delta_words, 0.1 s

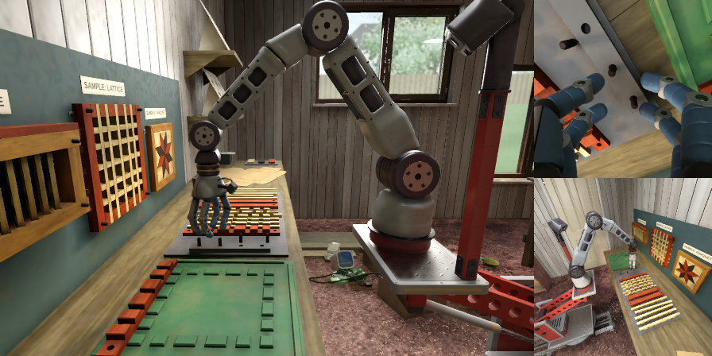R -153 319 775, 0 100 -1, -51 -1 -86, 36, tips 18 -26 147, 18 26 147, -18 26 146, -18 -26 147. Camera 1245, 0 23 97, 100 0 0

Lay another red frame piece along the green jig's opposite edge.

R right 14 away 38 ccw 10 open 1t500501500i500500500m500500500r500501500
